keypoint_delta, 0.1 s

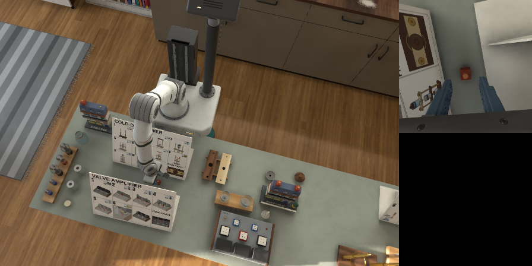R -179 1622 446, 12 99 -5, -33 0 -94, 40. Base. Camera 2474, 2 92 40, 100 -3 0

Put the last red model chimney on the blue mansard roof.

R500537501500500501500500501 B500500500
